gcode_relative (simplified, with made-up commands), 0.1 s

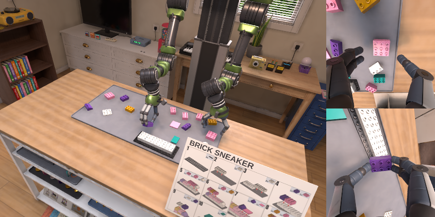R 663 -78 949, 58 12 -81, 81 -25 54, 41, tips 0 -28 144, 12 30 146, -12 30 146. L 520 228 933, -1 -2 -100, 14 99 -2, 77, tips 0 47 146, 12 -47 147, -12 -46 147. Base. Camera 1371 286 1662, -73 -30 -61, -43 90 8

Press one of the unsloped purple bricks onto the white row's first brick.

T1 G91 G1 X4.6 Y-0.1 Z1.3 A-6.1 B-0.7 C8.4 S26.6
T2 G91 G1 X0.0 Y0.0 Z0.0 A0.0 B0.0 C0.0 S77.1
